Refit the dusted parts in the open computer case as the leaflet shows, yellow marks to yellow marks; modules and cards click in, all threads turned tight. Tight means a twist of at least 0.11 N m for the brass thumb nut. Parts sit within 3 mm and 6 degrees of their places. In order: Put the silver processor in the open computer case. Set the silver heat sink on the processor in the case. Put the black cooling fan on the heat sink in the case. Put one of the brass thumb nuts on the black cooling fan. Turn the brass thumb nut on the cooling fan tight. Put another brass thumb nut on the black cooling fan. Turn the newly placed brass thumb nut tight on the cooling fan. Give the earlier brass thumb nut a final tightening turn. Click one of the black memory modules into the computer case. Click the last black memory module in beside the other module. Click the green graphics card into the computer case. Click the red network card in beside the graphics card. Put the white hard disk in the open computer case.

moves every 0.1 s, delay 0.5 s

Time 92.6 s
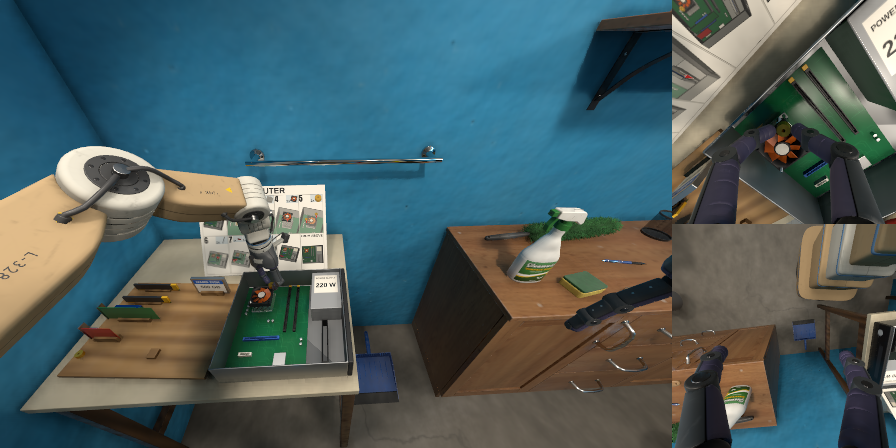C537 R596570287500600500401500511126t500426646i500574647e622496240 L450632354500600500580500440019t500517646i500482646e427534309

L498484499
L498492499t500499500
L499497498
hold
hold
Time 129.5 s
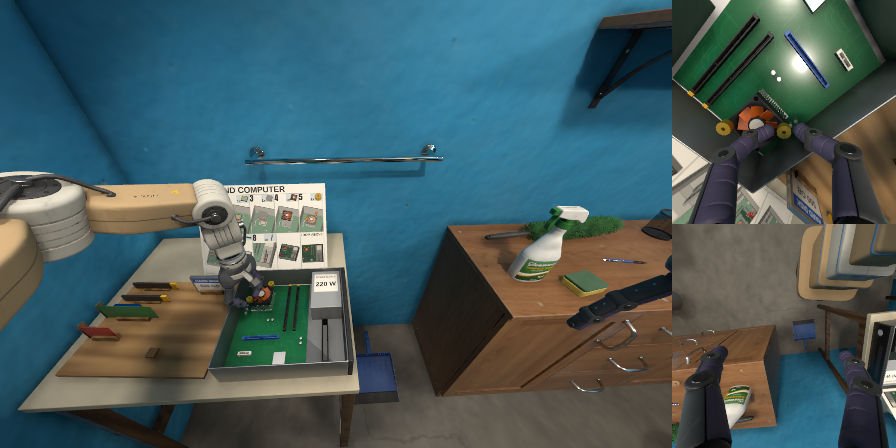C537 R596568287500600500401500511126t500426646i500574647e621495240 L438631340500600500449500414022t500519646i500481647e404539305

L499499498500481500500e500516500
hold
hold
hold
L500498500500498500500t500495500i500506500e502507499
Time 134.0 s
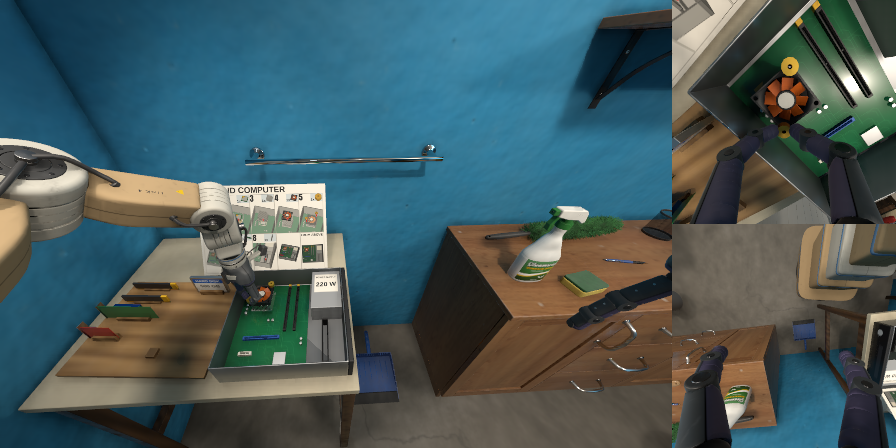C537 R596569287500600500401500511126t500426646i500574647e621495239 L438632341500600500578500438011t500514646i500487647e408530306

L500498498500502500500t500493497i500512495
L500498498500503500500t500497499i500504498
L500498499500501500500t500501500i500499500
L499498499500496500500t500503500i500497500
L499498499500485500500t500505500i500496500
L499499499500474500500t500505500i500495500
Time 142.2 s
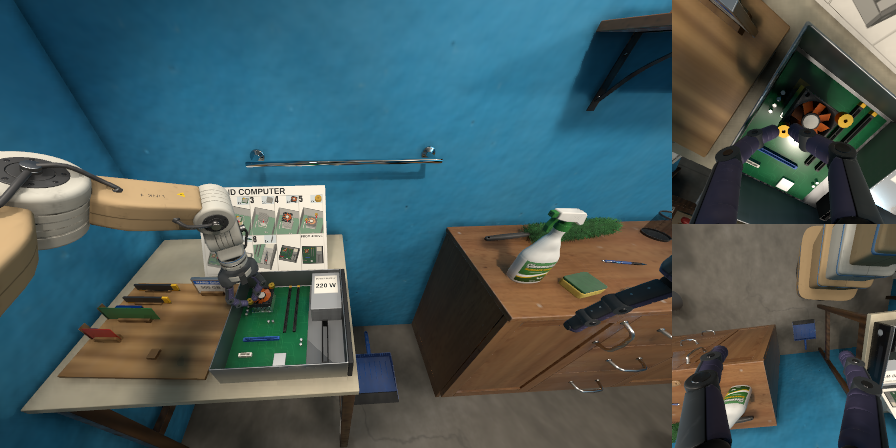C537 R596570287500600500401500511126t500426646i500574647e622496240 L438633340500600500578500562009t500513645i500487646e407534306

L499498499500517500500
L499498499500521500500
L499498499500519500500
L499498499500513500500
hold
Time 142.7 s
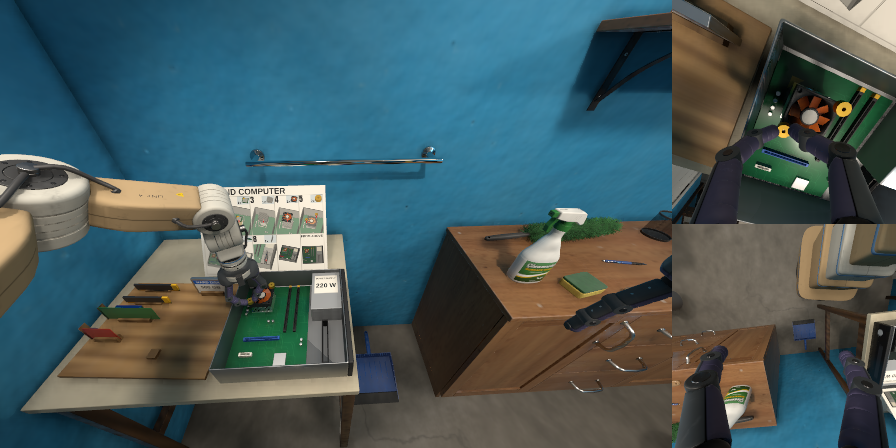C537 R596570287500600500401500511126t500426646i500574647e622496240 L438633340500600501589500546009t500513645i500487646e406535306

hold
L499499499
hold
hold
hold
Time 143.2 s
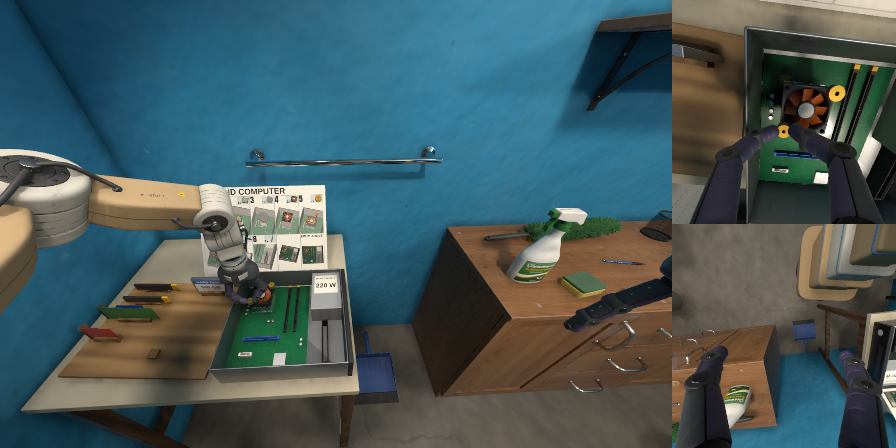C537 R596570287500600500401500511126t500426646i500574647e622496240 L438633341500600500598500519009t500513645i500487646e407533306

hold
L499498499t500482492i500525487
L499497499t500495498i500508497
Lt500501500i500499500
Lt500503500i500497500
Lt500503500i500497500
Li500498500
L500498498t500502500i500498500
L500493499t500502500i500498500
L500487499500499500500t500502500i500498500
L500482500500494500500t500502500i500498500
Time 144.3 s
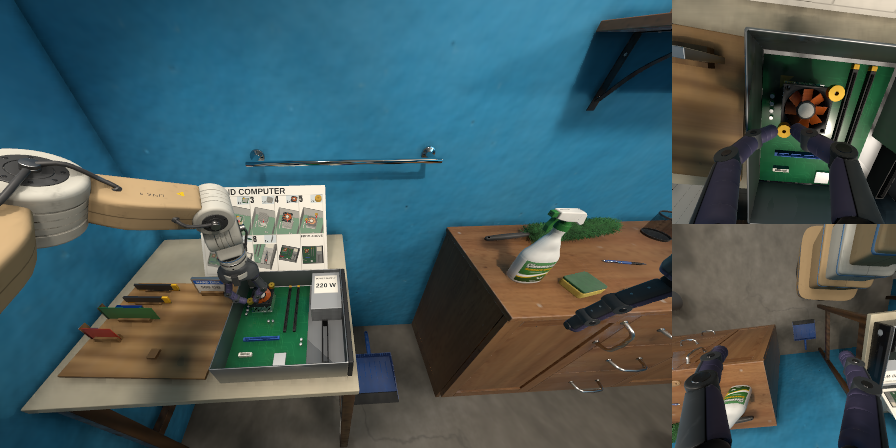C537 R596570288500600500401500511126t500426646i500574647e622496240 L438633341500600500598500519014t500516646i500485646e407533306

L501482500500487500500
L503488502500477500500
L504495504500468500500
L506498506500458500500
L507499508500450500500
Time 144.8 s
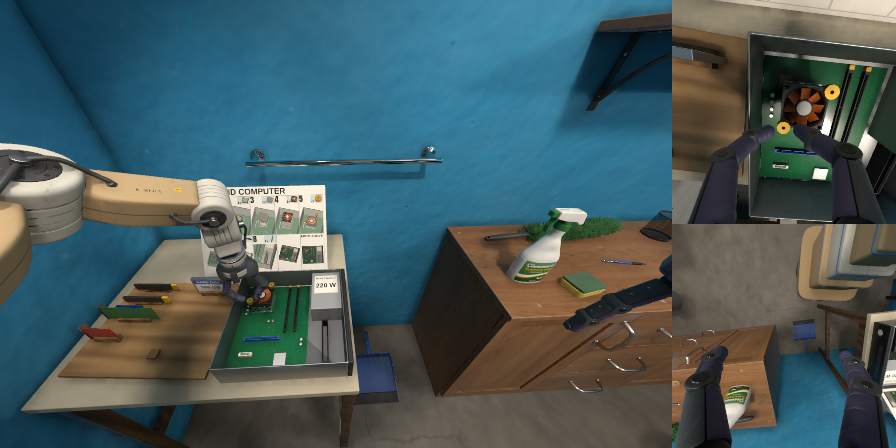C537 R596570288500600500401500511126t500426646i500574647e622496240 L438629341500600500598500520021t500519646i500482646e407532306

L508499507500447500500
L508499507500446500500
L507499507500446500500e514508504
L507499507500446500500e516503504
L507498508500446500500e517504503
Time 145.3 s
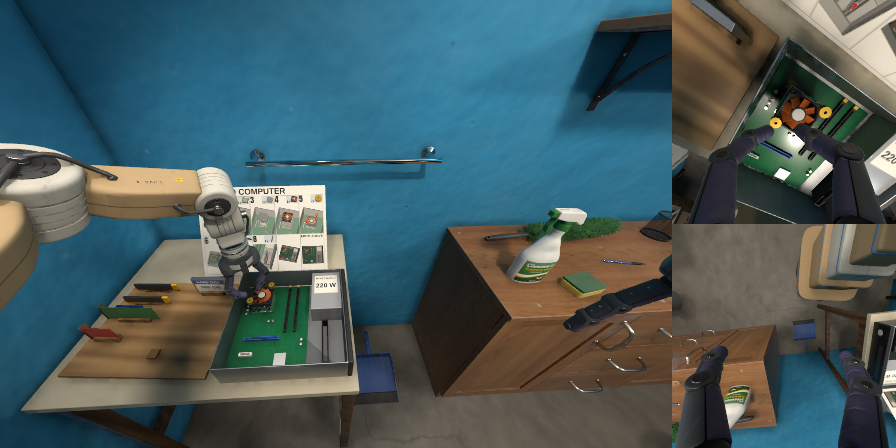C537 R596570288500600500401500511126t500426646i500574647e622496240 L440626343500600500573500568023t500520646i500480646e407531306

L508498508500447500500e518503504
L507500507500446500500e517503504
L507498507501447500500e516501502
L507499506501450500500e515505503
L506499506500456500500e517505503
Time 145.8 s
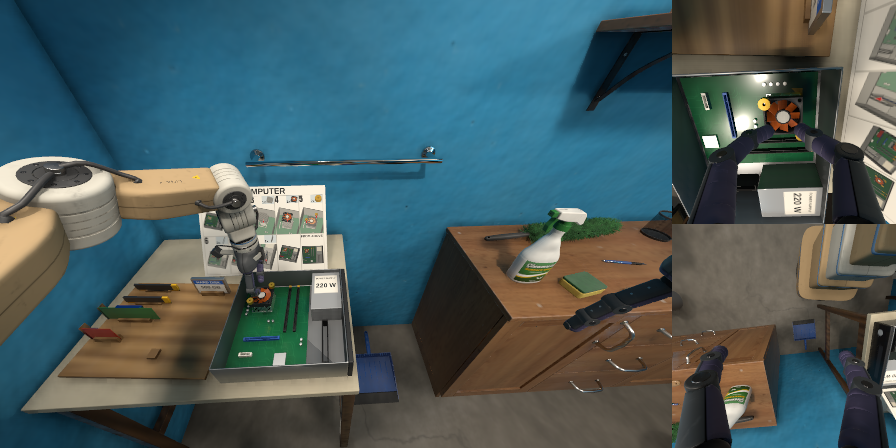C537 R596570288500600500401500511126t500426646i500574647e622496240 L444626348500600500486500599023t500520646i500480646e413536308

L504500504500466500500e515504501
L503501503500475500500
L501505501501486500500
L500509499500494500500
L499506498
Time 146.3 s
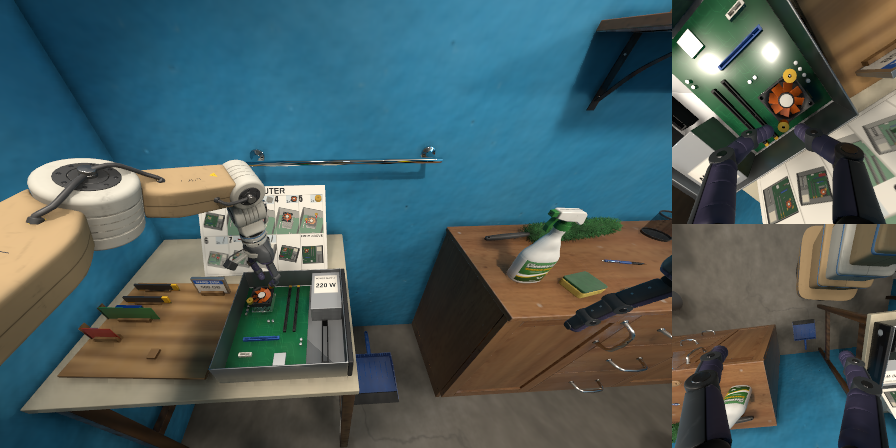C537 R596570287500600500401500511126t500426646i500574647e622496240 L448625352500600500413500549023t500520646i500480646e421537309

hold
hold
hold
hold
hold
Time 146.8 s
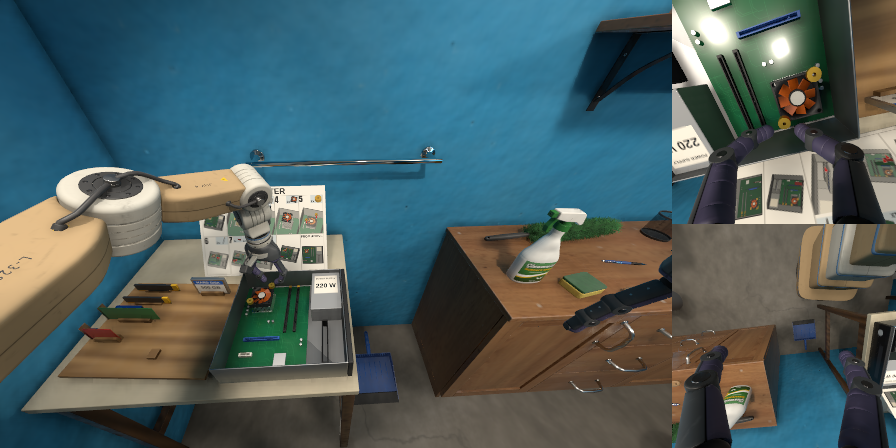C537 R596570287500600500401500511126t500426646i500574647e622496240 L450629354500600499402500518023t500520646i500480646e425540310

hold
hold
hold
L498499498
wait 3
L499503498
L499507498
L498509498501500499500
L498508498
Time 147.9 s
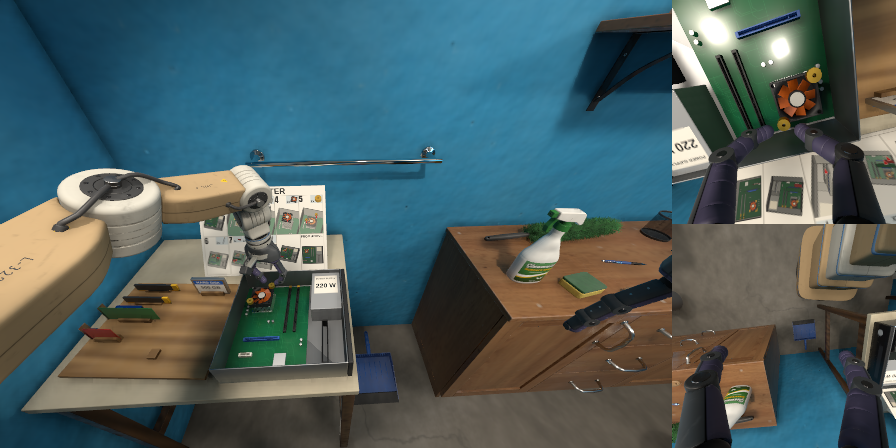C537 R596570287500600500401500511126t500426646i500574647e622496240 L450629354500600500402500519023t500520646i500480646e425540310

hold
hold
hold
Lt500495500i500504500
hold
Lt500495500
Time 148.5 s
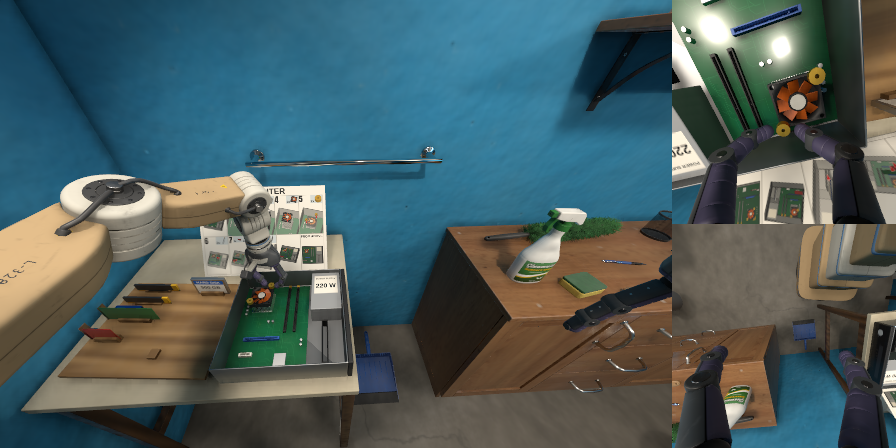C537 R596570287500600500401500511126t500426646i500574647e622496240 L449633354500600500402500518023t500520646i500480646e424543309

Lt500495500i500504500
Lt500495500i500499500
Lt500496498i500506498
Lt500487493i500520491
Lt500479488i500533482
Lt500477487i500535480
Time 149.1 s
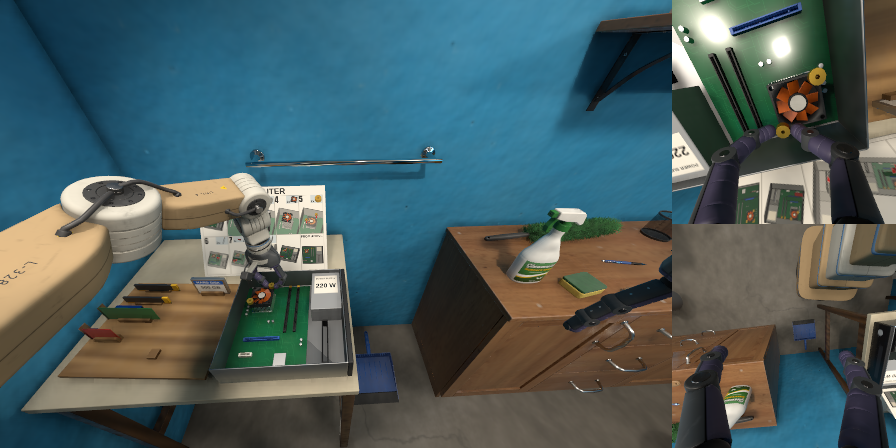C537 R596570287500600500401500511126t500426646i500574647e622496240 L449633354501600500402500518016t500516646i500483646e424543309

Lt500477488
hold
hold
L500498500500513500500
L500498500501527500500
L500498501501533500500
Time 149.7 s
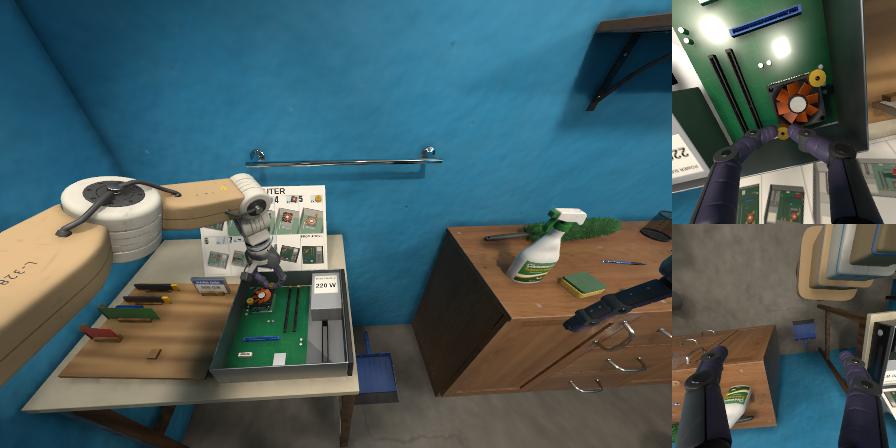C537 R596570288500600500401500511126t500426646i500574647e622496240 L449633353500600500402500519009t500512645i500486645e424543310

L500498500501534500500
L501498500501534500500
L501498500500534500500
L501498500500534500500
L502498500500535500500
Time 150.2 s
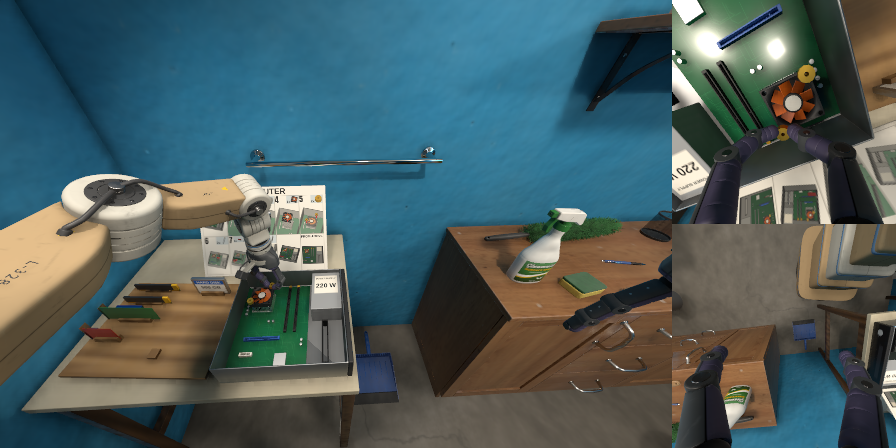C537 R596570288500600500401500511126t500426646i500574647e622496240 L449633353500600500409500541009t500512645i500487645e424542310

L502498499501535499500
L502498499501534499500
L502498499500535500500e504503500
Re499500502 L502498498500534500500
L503498498500534499500e503503500
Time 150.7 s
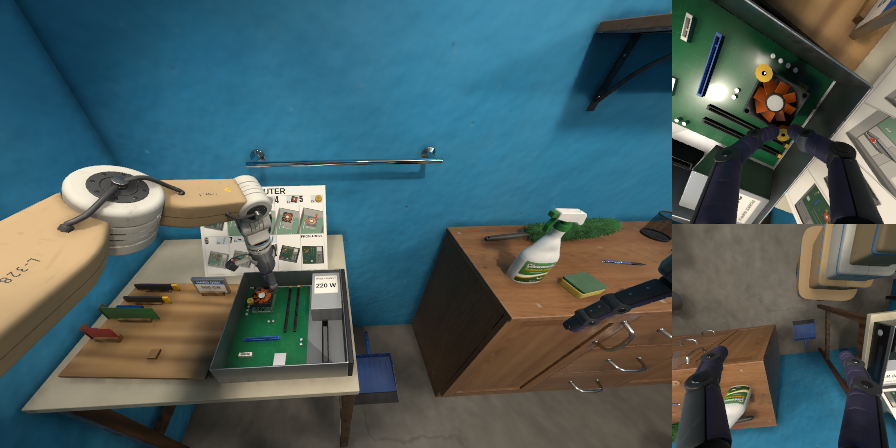C537 R596570288500600500401500511126t500426646i500574647e622496240 L449633353500600500447500585008t500512645i500487645e426540310

L503498498500535499500
L503499497500535500500e504504500
L503498497500535500500i500530483
L503498496500534500500e503502501
L503498496500534500500e504502501
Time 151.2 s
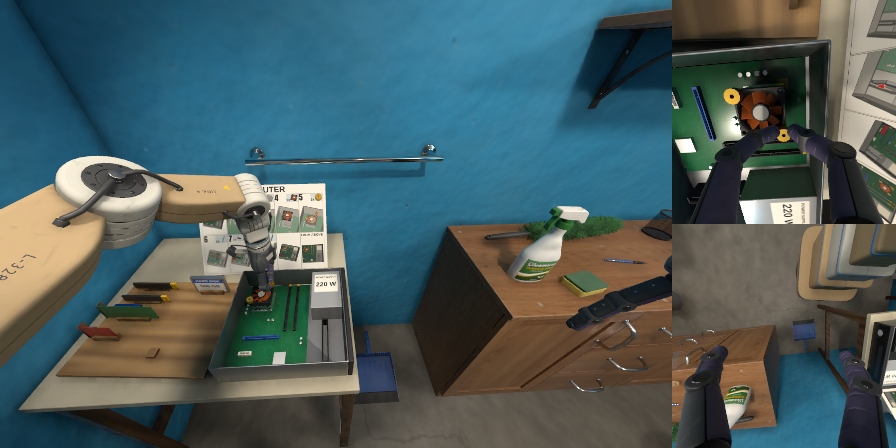C537 R596569287500600500401500511126t500426646i500574647e622496239 L449633354500600500504500600008t500512645i500488645e426538309

L502499495500535499500e502503500
Re499500503 L502499495499535499500e503502500
L502499494499534500500e504503501
L502501493499532500500e503504500
L502503493499521500500
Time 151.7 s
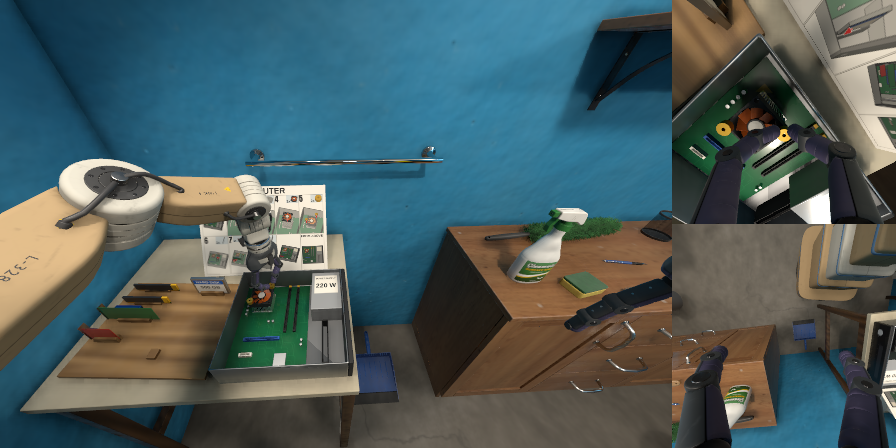C537 R596570287500600500401500511126t500426646i500574647e622496239 L449633354499600501560500580007t500512645i500488645e426538309

L501503493499510500500
hold
hold
L500501495t500483490i500528483
L500500496498500500500t500489494i500520489
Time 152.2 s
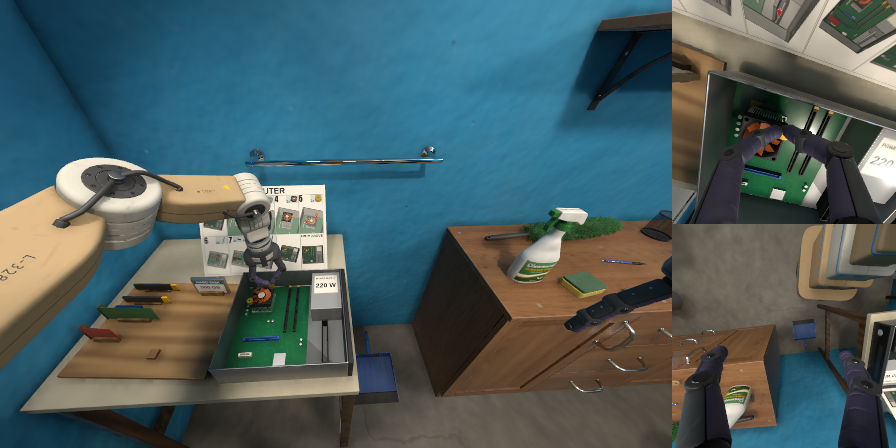C537 R596570287500600500401500511126t500426646i500574647e622496239 L449632355500600501594499535000t500507643i500490644e425537309

L500499496499497500500t500503500i500504498
L500498496499492500500t500512503i500491502e504508499
L501495495499486500500t500514503i500489502
L501494495500481500500t500513503i500487503
L500494496500483500500t500505501i500493502
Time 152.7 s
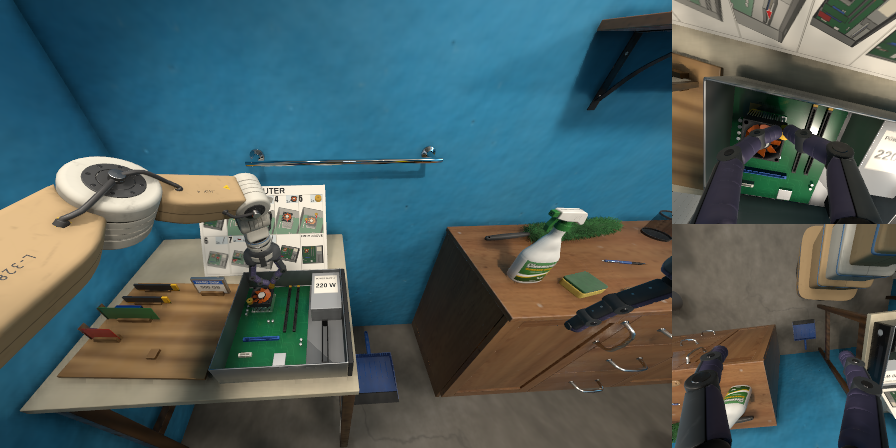C537 R596570287500600500401500511126t500426646i500574647e622496239 L449632355500600501595500531000t500507643i500490644e425537309

L499496497500488500500t500501500i500498500
L499497498500494500500t500498500i500501500
hold
Lt500499500
hold
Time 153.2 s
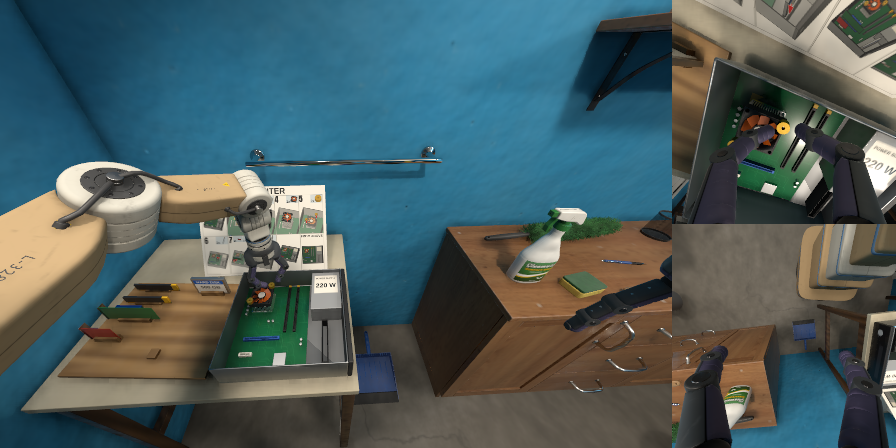C537 R596570287500600500401500511126t500426646i500574647e622496240 L450630354500600501586500551025t500522646i500480646e425538309

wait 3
L499502499
L499505499
L499507498
L499507498
hold
hold
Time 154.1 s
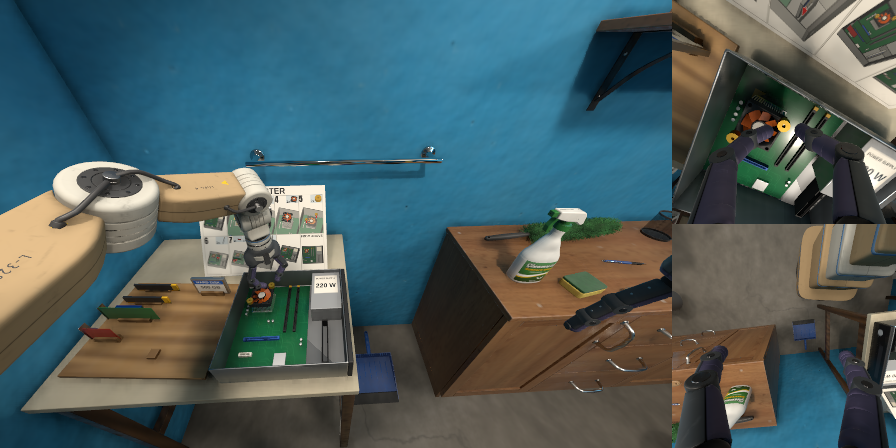C537 R596570287500600500401500511126t500426646i500574647e622496240 L450630354500600500582500558024t500521646i500480647e425538309

hold
Lt500495500i500505500
L499499498
Lt500495500i500505500
Lt500495500i500505500
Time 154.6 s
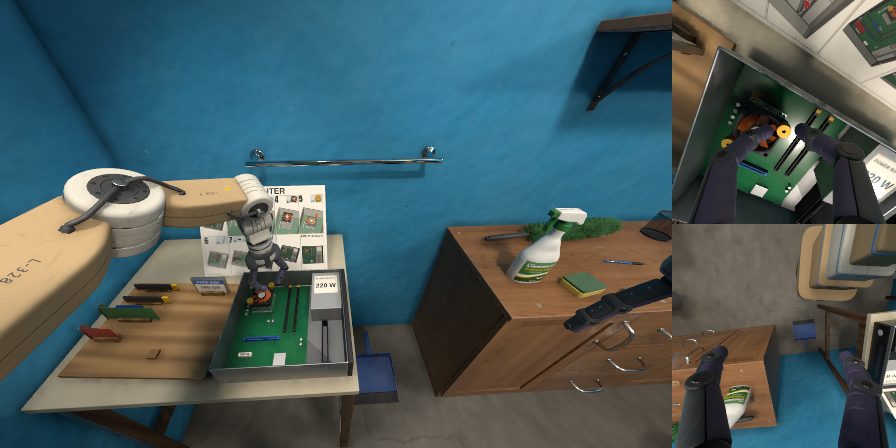C537 R596570287500600500401500511126t500426646i500574647e622496240 L450633354500600500582500558024t500521646i500480647e426541310

Lt500497500i500505500
Lt500495498i500508497
Lt500486493i500522489
Lt500477487i500533480
Lt500475487i500535479
Lt500475487i500535479
Lt500476487
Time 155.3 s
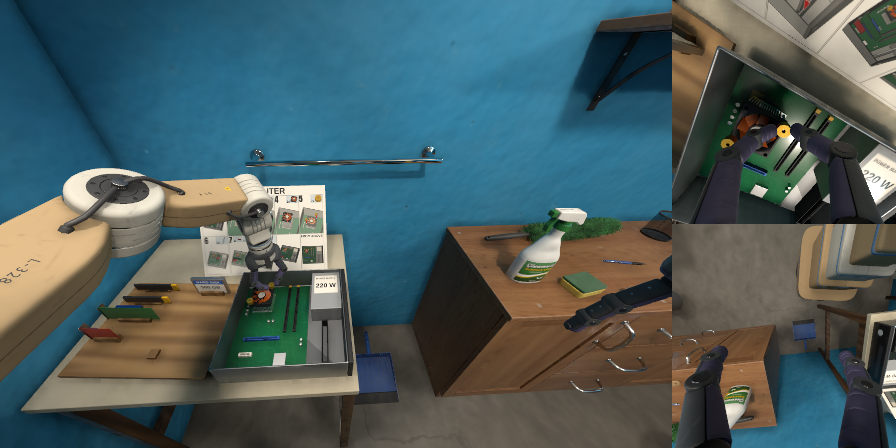C537 R596570287500600500401500511126t500426646i500574647e622496240 L450633354500600500582500558013t500515647i500485647e425540310

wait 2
L499498498500508499500
L499498498500516499500
L499498498500520500500
L499498498500519500500
L499498498500512500500
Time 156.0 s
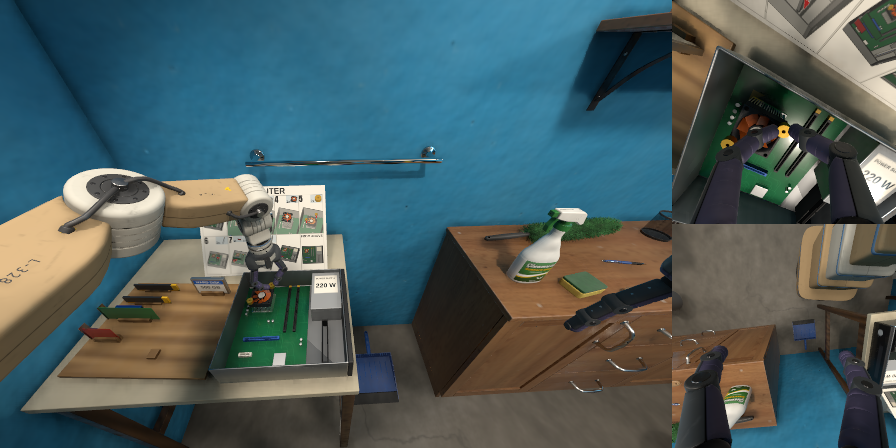C537 R596570287500600500401500511126t500426646i500574647e622496240 L450633354500600500582500557010t500513645i500487646e425541309

hold
hold
Lt500481491i500527486
L499497499t500494497i500510496
Lt500501500i500499500
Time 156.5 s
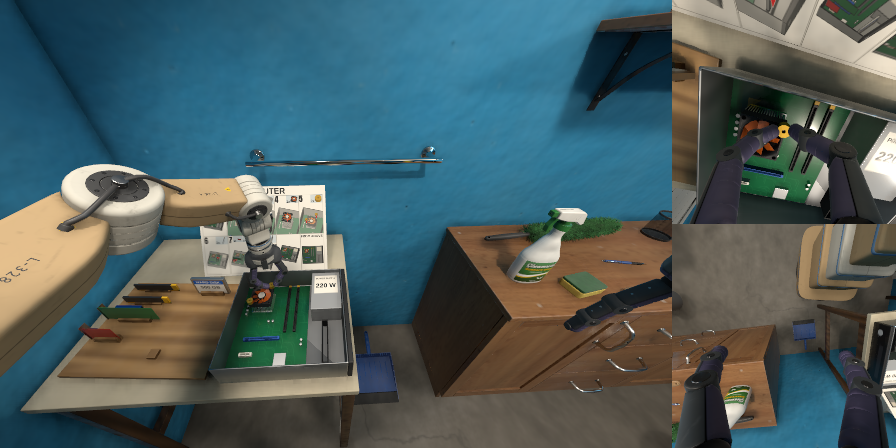C537 R596570287500600500401500511126t500426646i500574647e622496240 L450633354500600500594500533009t500513645i500487646e425539309

Lt500503500i500497500
Lt500504500i500496500
L499498498
L499494498t500501500
L499489498t500501500
L499481498i500499500
L499476498i500499500
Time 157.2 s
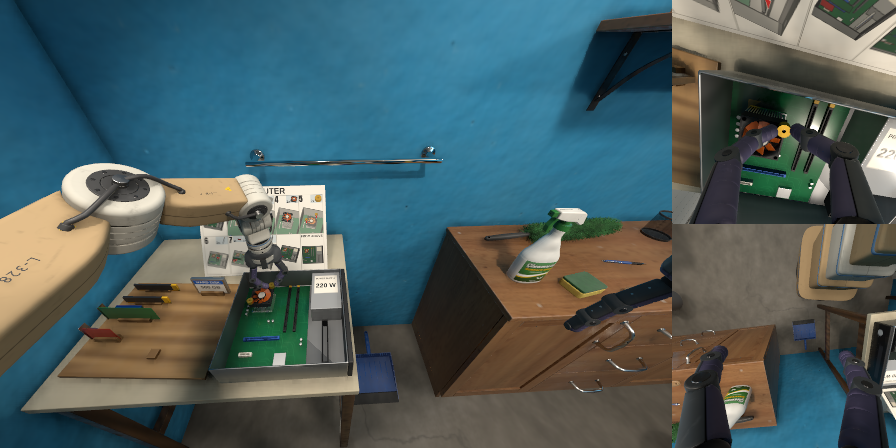C537 R596570287500600500401500511126t500426646i500574647e622496240 L450633354500600500595500532014t500515646i500485647e426539310

L499478498t500501500i500499500
L499485498
L499491499
hold
hold
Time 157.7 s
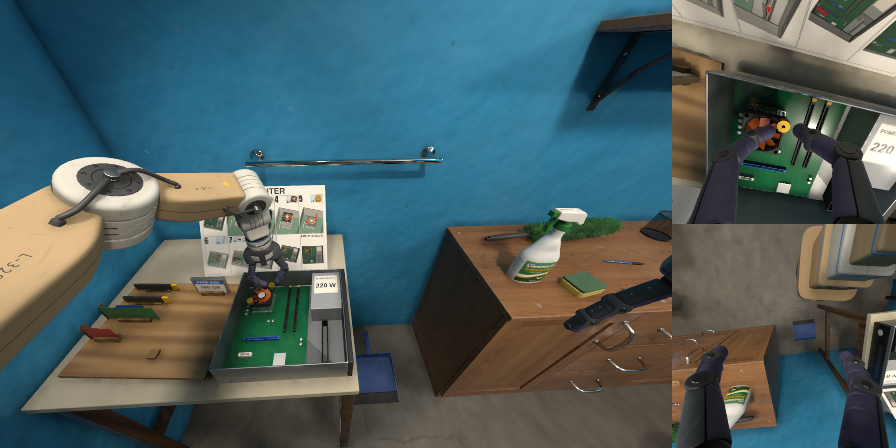C537 R596570287500600500401500511126t500426646i500574647e622496240 L450629354500600500595500532020t500518646i500482646e425536309

hold
B500504496
B502517483
B504532468
B506542458
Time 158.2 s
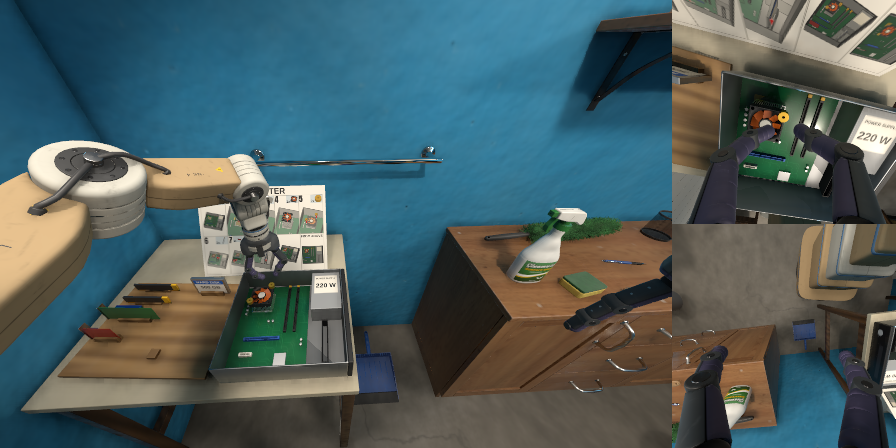C537 R596570287500600500401500511126t500426646i500574647e622496240 L450622354500600500595500532022t500519646i500481646e424532309

B506544456
B504536463
L503498498500501500500 B502520479
hold
hold
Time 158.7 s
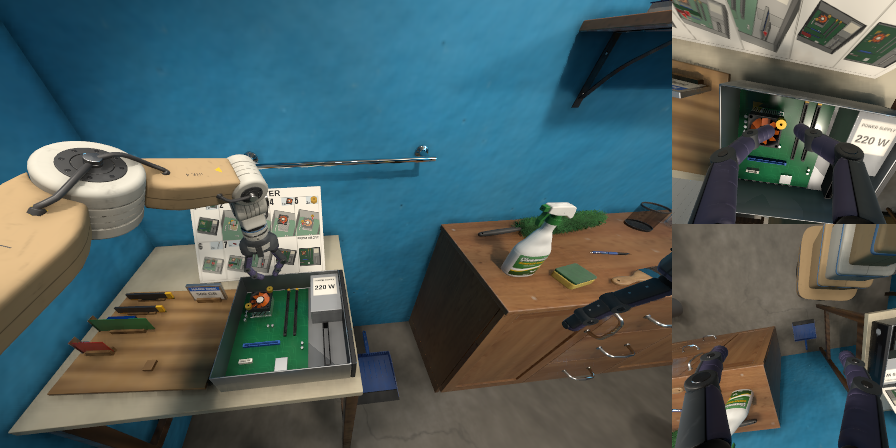C537 R595570288500600500401500511126t500426646i500574647e622496242 L449622354500600500595500532022t500519646i500481646e423532308

hold
hold
hold
hold
hold
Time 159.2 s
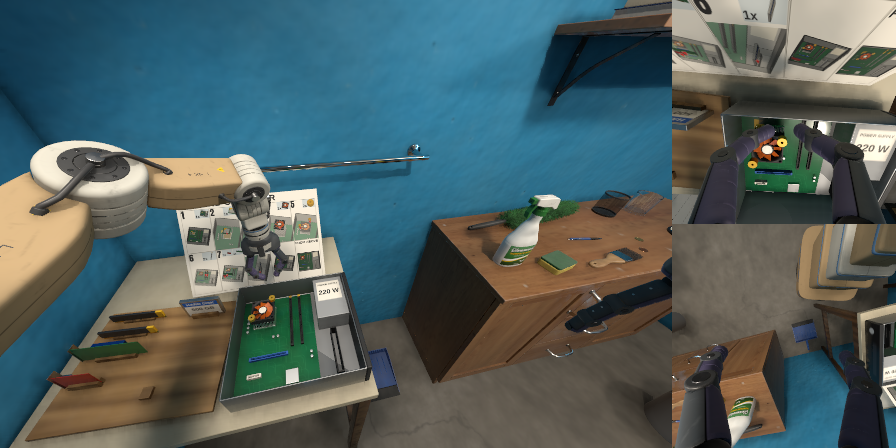C537 R596570287500600500401500511126t500426646i500574647e623496239 L450622354500600500595500531022t500519646i500481646e425532309

L494499497500497500500t500499500i500502500
L485499496500494500500t500498500i500505499
L471499493500488500500t500490497i500516494
L459500491499483500500t500497499i500505498
L448500489499477500500t500490496i500514494
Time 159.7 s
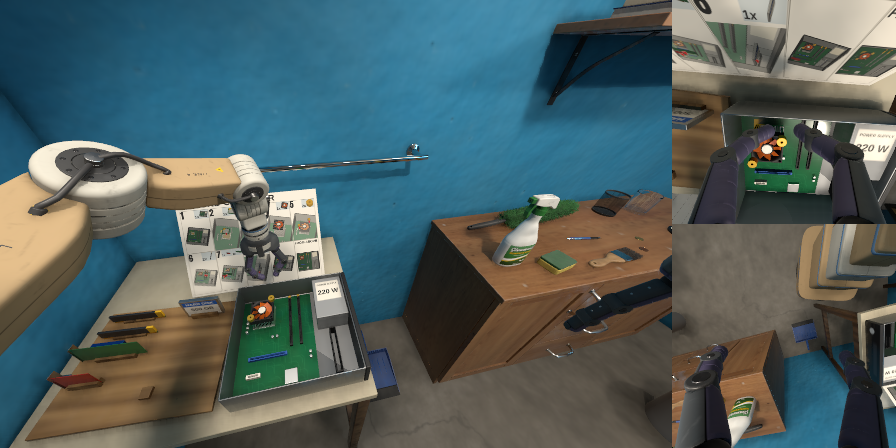C537 R596570287500600500401500511126t500426646i500574647e622496240 L450622354500600500595500531022t500519646i500481646e424532309

L442500488499474500500t500500501i500499502
L437500487499472500500t500494499i500507498
L437500487498472500500t500505503i500490504
L436500487498471500500t500505502
L437500487498471501500
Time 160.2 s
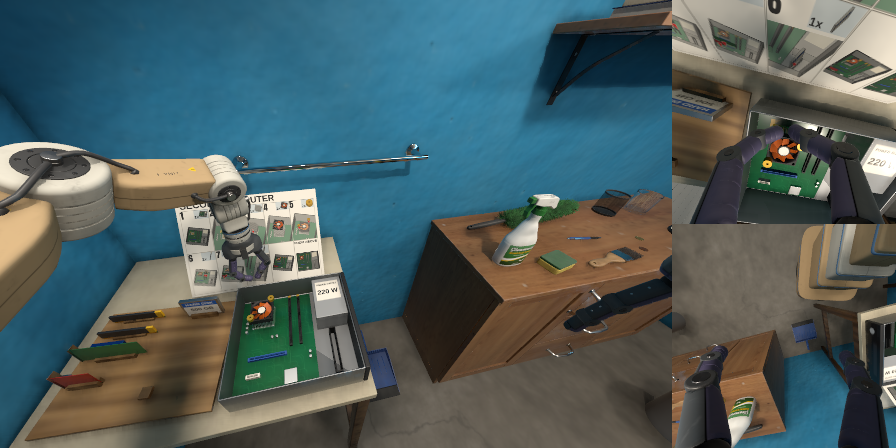C537 R596570287500600500401500511126t500426646i500574647e622496240 L437623351500600499587500549005t500513644i500491643e414532308

L438500487499472501500
L438500487499472502500
L437501486498472502500
L438501487498472502500
L444500488499475502500
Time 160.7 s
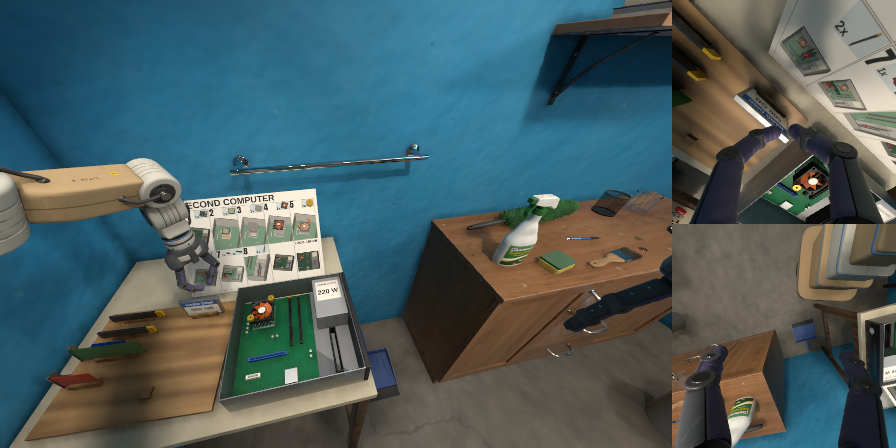C537 R596570288500600500401500511126t500426646i500574647e622496240 L405623345502600497552502585010t500514646i500488645e392533299

L450500489499477502500
L463506492499483502500
L477513495500489502500
L489515497500495501500
L496513497
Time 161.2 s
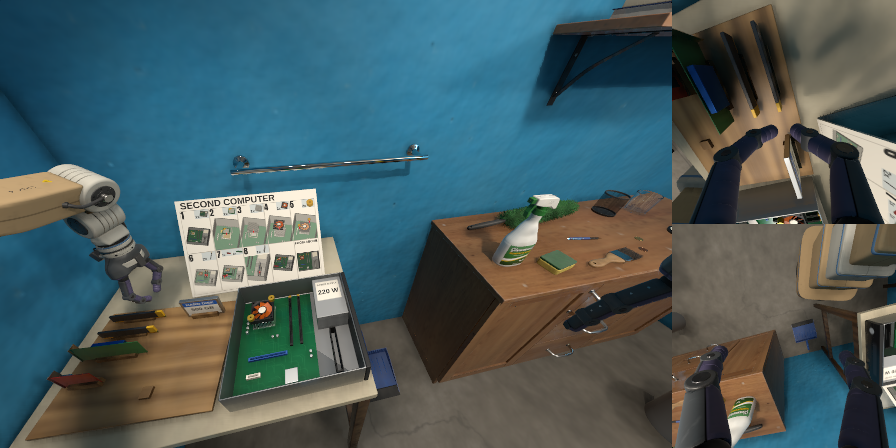C537 R596570288500600500401500511126t500426646i500574647e622496240 L373624339502600495504505600013t500515646i500485646e382536292

L501507498
L502502499
hold
hold
hold
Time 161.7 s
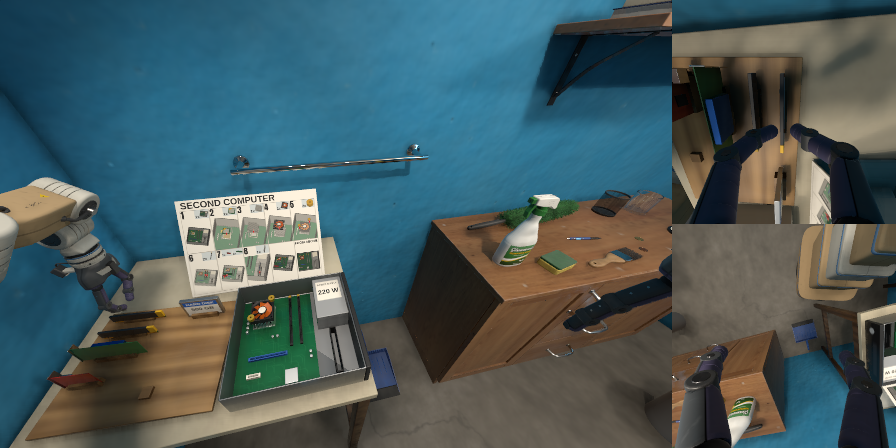C537 R596570288500600500401500511126t500426646i500574647e622496240 L358630336502600494482506598014t500515646i500485646e385544295

hold
hold
L503497498
hold
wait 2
L502503496500501500500
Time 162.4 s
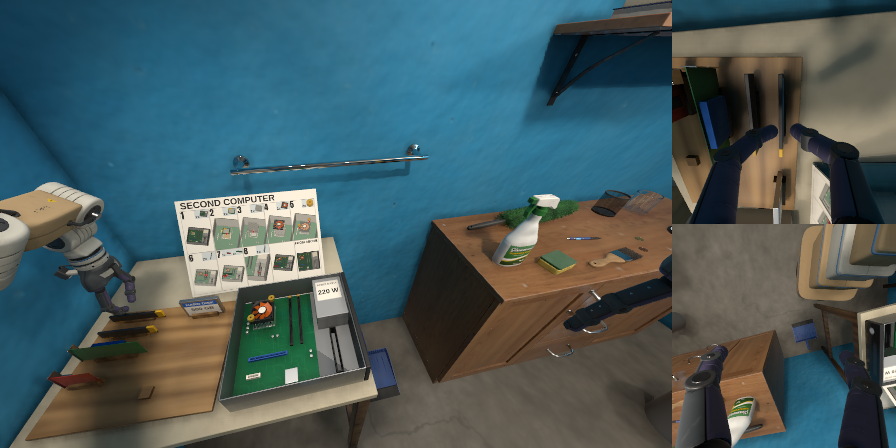C537 R596570288500600500401500511126t500426646i500574647e622496240 L358631336501600494482506598014t500515646i500485646e386545296

L504508494500503500500
L504515493500504500500
L503519494501504500500
L503517496
L502512497
L501506498500500500500
